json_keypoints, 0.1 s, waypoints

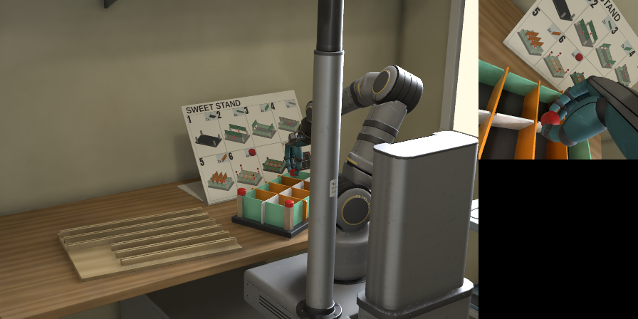R 458 -159 982, 0 1 -100, 99 -12 0, 17, tips 13 24 104, 18 55 105, 3 54 105. Base. Camera -1020 942 1597, 81 -50 -30, -53 -85 0
{"arm": {"points": [457.3, -159.4, 1102.3, 439.3, -156.4, 982.2, 476.4, -160.9, 982.4], "thumb": [12.9, 24.4, 104.2], "index": [17.6, 54.8, 105.3], "middle": [3.3, 54.0, 105.3]}, "base": [0.0, 0.0, 0.000]}

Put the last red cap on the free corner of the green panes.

{"arm": {"points": [456.0, -207.9, 1101.2, 445.9, -206.6, 981.1, 468.2, -209.3, 981.3], "thumb": [13.7, 35.1, 101.2], "index": [16.9, 48.1, 103.3], "middle": [3.6, 49.3, 103.5]}, "base": [0.4, 0.4, 0.000]}
